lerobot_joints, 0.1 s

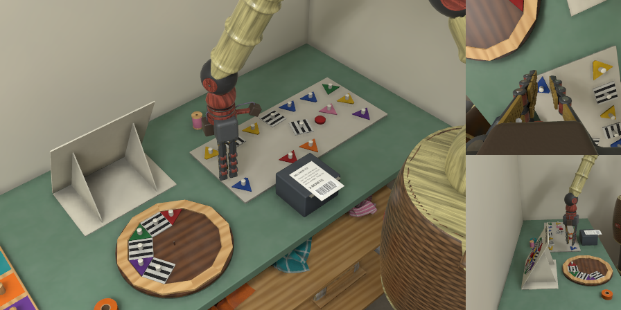R joints -7 34 34 85 1 27 -47, 606 72 82, 0 1 -100, 80 -60 -1, 24. Torso joints 369. Camera -24 866 1066, 44 -58 -68, -82 -57 -5
{"j1.pos": -6.8, "j2.pos": 33.6, "j3.pos": 34.5, "j4.pos": 84.5, "j5.pos": 1.2, "j6.pos": 27.2, "j7.pos": -47.2, "grip.pos": 18, "t1.pos": 368.7}

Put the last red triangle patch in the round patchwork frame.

{"j1.pos": -0.7, "j2.pos": 30.9, "j3.pos": 36.2, "j4.pos": 87.9, "j5.pos": 0.0, "j6.pos": 24.5, "j7.pos": -49.8, "grip.pos": 18, "t1.pos": 368.7}
